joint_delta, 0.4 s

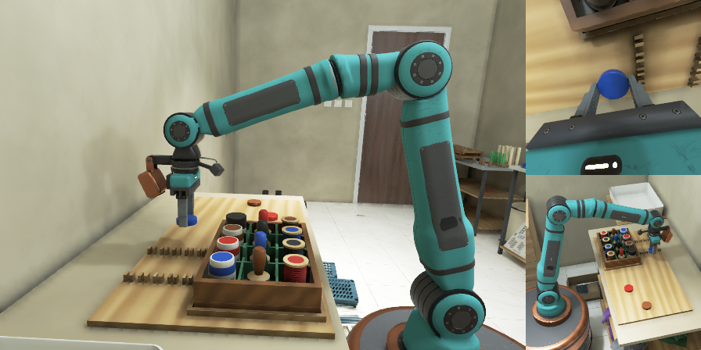R joints 7 10 100 0 70 0, 738 -83 85, 0 0 -100, 12 99 0, 51. Camera 619 707 366, -9 -97 -21, -100 9 3

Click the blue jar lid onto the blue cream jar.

R425453513500536574489
